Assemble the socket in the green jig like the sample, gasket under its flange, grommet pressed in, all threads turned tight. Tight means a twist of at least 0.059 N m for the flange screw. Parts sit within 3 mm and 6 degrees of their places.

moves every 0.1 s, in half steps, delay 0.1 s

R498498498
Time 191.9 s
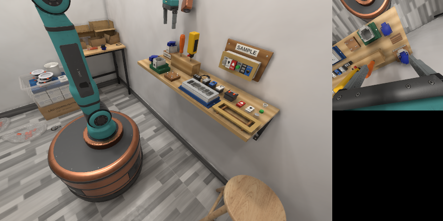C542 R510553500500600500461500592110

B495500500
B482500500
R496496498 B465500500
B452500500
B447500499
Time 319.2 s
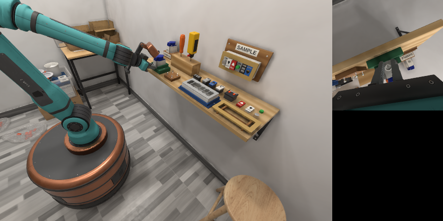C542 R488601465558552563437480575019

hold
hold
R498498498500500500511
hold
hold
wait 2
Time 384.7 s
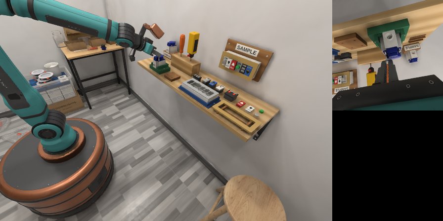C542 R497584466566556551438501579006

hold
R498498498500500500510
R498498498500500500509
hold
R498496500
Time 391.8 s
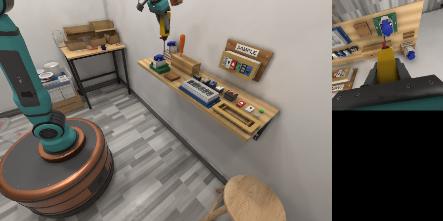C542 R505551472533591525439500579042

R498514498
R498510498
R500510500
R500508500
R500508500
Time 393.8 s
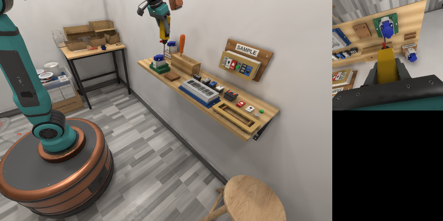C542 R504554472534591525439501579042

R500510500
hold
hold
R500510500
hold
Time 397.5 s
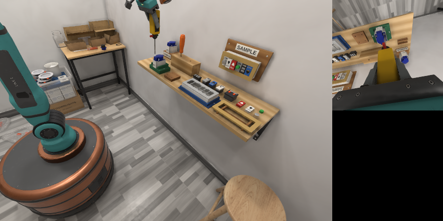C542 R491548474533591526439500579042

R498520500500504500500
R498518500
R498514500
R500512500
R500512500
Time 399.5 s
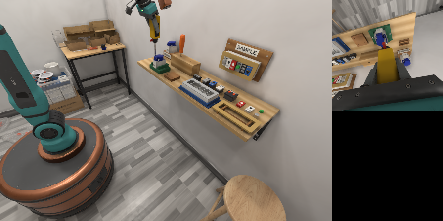C542 R491554474534591525440501580042

hold
hold
hold
R500510502
R500510502
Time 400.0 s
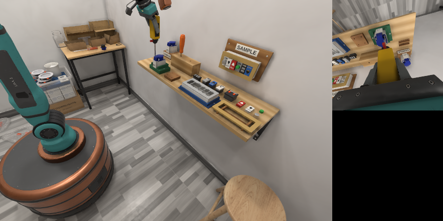C542 R491554474534591525440501580042

hold
R500510500
hold
hold
hold
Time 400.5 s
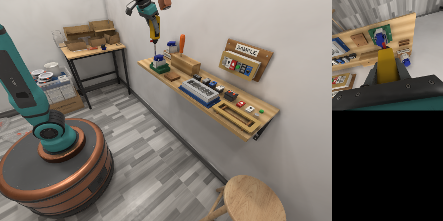C542 R491555474534591525439501580042

hold
hold
hold
hold
hold
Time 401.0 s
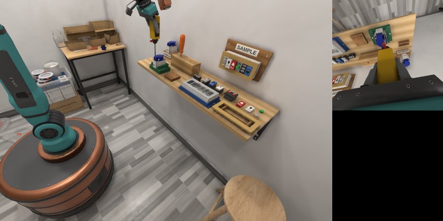C542 R491555474534591525439501579042

R500504500
R498500500
R498498500500500500500
R498498500500494500500
R498498498500490500500
R498496498500488500500
R498488498
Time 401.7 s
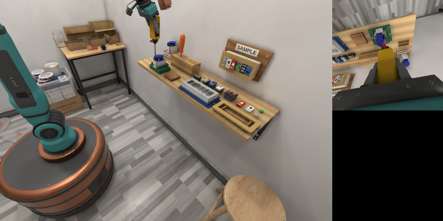C542 R491555474533591526436501577042

R498476500
R504462508500502500500
R511456519500504500500
R533466530502510500500
R547482532500514500500
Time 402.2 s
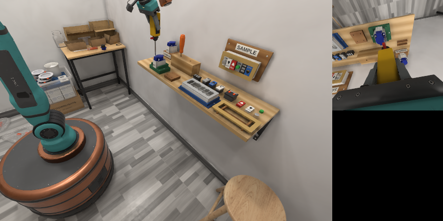C542 R492549476532591526435501576042

R539494524
R521498513500508498500
hold
hold
hold
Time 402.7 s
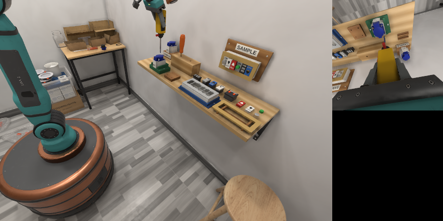C542 R499548480534591524440501580042

R498506498
R498514498
R498518498
R500518498
R500514500
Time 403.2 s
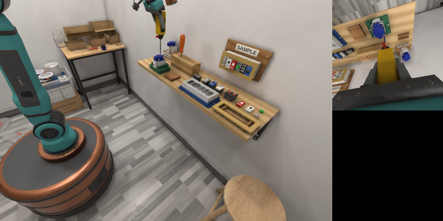C542 R499551479534591524440501580042

R500512500
R498510500
R500512500
hold
R502510500
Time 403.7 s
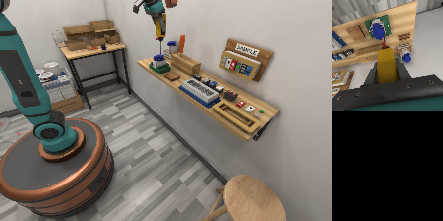C542 R499553479534591524440501580042

hold
R502512500
hold
hold
hold
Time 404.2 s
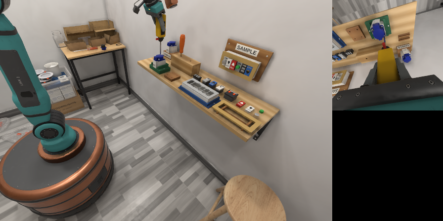C542 R499553479534591525440501580042

hold
R500512500
hold
hold
hold
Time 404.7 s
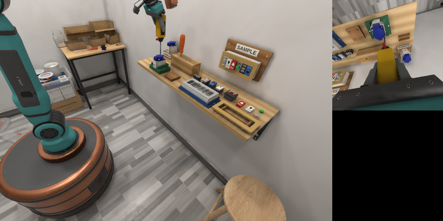C542 R499554479534591525440501580042

hold
R502510500
hold
R500510500
R500510500
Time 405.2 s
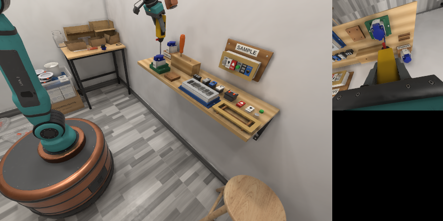C542 R499554479534591525440500580042

R500510500
hold
R502510500
hold
R500510500
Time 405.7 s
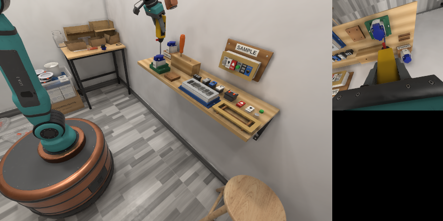C542 R499555479534591525440501580042

hold
R500510500500502500500
hold
hold
hold
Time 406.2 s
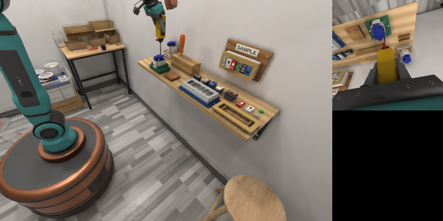C542 R499555479534591525440501580042

hold
hold
hold
R500504500
R500500500
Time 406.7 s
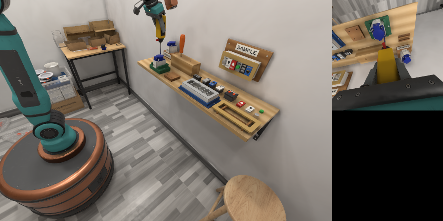C542 R499555479534591525439501579042

R498498500500500500500
R498498500500494500500
R498498498502490498500
R498498498502488500500
R498492500
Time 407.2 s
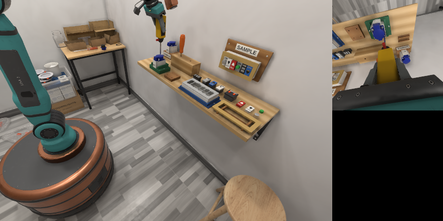C542 R499555479532591526436500577042

R498482500
R496466498
R493452488500502498500
R484454461500506498500
R477468435500510498500
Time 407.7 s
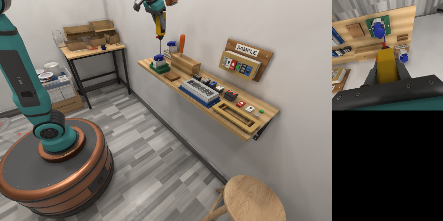C542 R498549478532591527435500576042

R486486425500512500500
R497498434500512500500
R508504460
R505504480
hold
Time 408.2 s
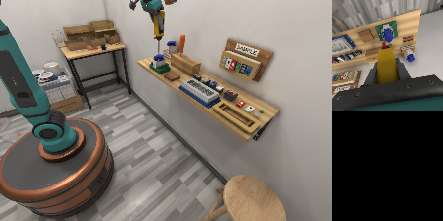C542 R497548466534591525441500580042

hold
hold
R498504500
R498514500
R498520500
R498518500
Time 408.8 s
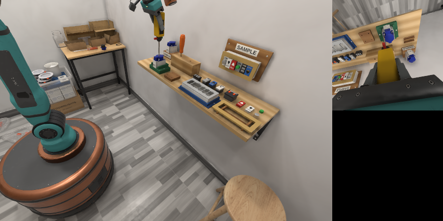C542 R497550466534591525441500580042

R498514500
R498512500
R500510500
R500510500
R500510500
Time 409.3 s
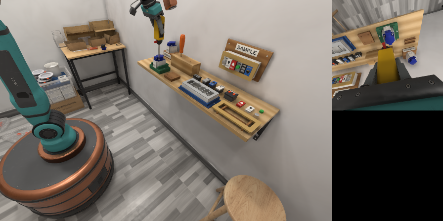C542 R497553466534591524441501580042

hold
hold
R502512500
hold
hold
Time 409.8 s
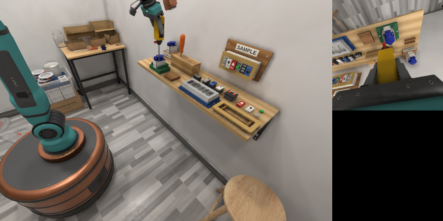C542 R497553466534591525441500580042

R500512502
hold
hold
R500512500
hold
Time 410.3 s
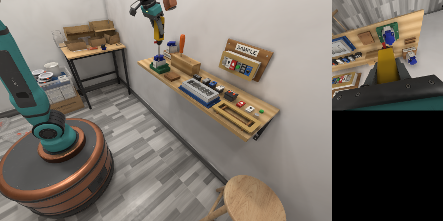C542 R497554466534591524441501580042

hold
hold
hold
R500510502
hold
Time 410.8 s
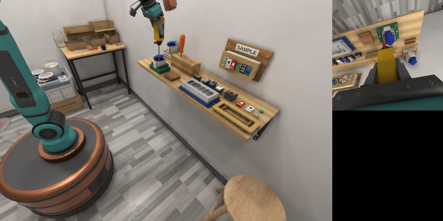C542 R497554466534591525441500580042

R500510500
R500510500
hold
R500510500
hold
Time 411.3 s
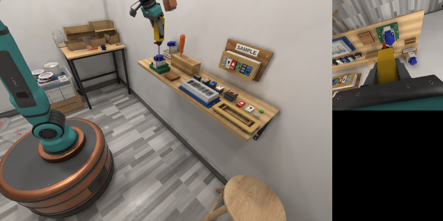C542 R497555466534591525441500580042

R502510502
hold
hold
hold
hold
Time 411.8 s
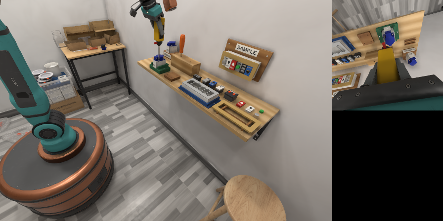C542 R497555466533591525439500580042

hold
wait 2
R500504500
R498500500502502498500
R498500500502498498500
R498498500502494498500
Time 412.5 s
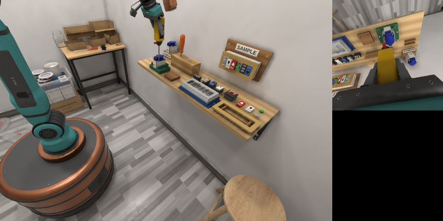C542 R497555466533591525439500579042

R498500500502490498500
R498498500500488498500
R498488500
R502478500
R514466499
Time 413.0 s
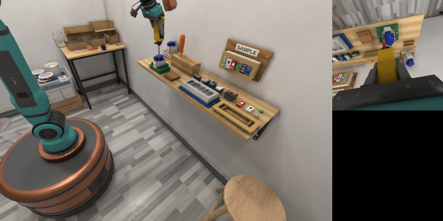C542 R497554466532591527434501575042

R534460496
R574474496502504500500
R610492497502506500500
R636502503502508500500
R646502507500508498500
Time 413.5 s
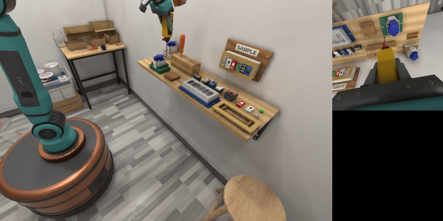C542 R514550466532591527436500577042

R644498511500506498500
R638498513500506498500
R614508511
R582520508
R544530504
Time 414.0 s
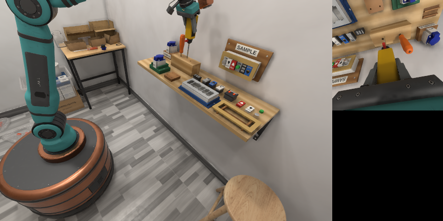C542 R542552468533591525439500579042

R516534503
R502544502
R496554502
R498560500
R498560500
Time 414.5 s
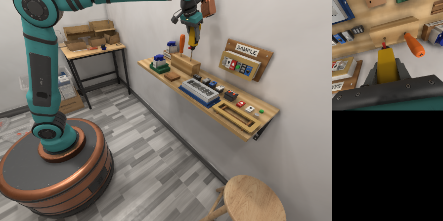C542 R544563468534591525439500579042

R498548500
R498536500
hold
R498504500
hold
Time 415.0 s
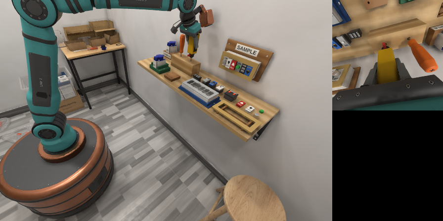C542 R544571468534591525439500579042

hold
R498498500500502500524
hold
hold
hold
hold
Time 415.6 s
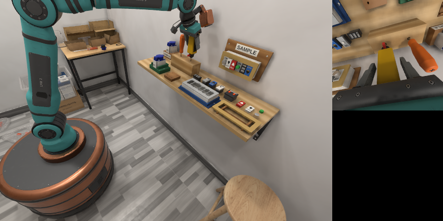C542 R544571468534591525440500580066

hold
R479490485500498498500
R457482472502498498500
R434472461504500492500
R420466464511500486500
R411466480517500479500
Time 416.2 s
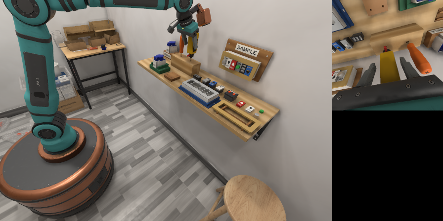C542 R537568464536589527440501580066

R406464496523498471503
R406464507528498465500
R409466514530498463511
R421470512526500469500
R439476509521500475500
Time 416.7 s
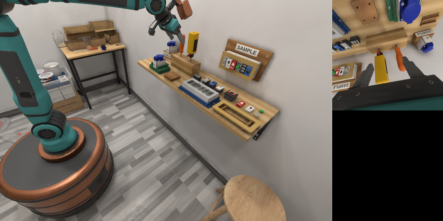C542 R518561464554573542439500579080

R464486504513500485500
R482492503
hold
hold
hold
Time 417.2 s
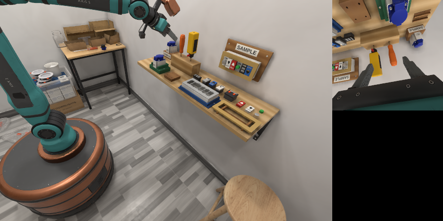C542 R512559465561564547439500579080

R498498498
hold
hold
hold
hold
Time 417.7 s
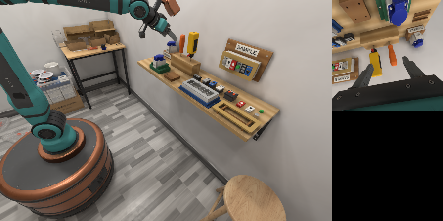C542 R512559465561564547439500579080

hold
hold
hold
hold
hold
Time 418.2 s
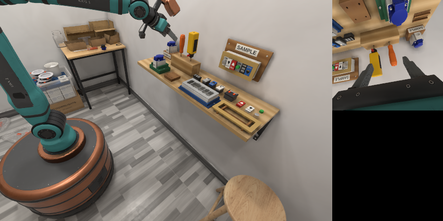C542 R512559465561564547439500579080

done
